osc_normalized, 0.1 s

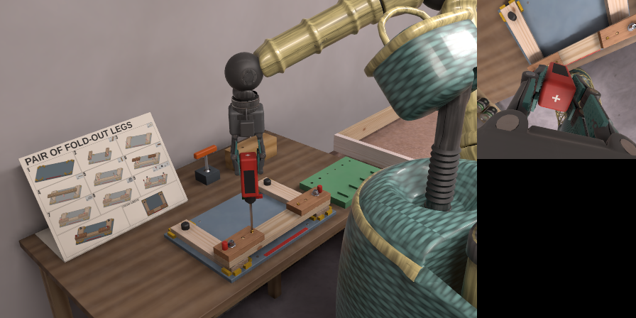R 534 75 275, 0 0 -100, -50 -87 0, 42. Camera -418 644 862, 77 -44 -46, -52 -85 -5

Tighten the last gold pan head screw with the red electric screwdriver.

[0.000, 0.000, -0.004, 0.000, 0.000, 0.000, 0.43]
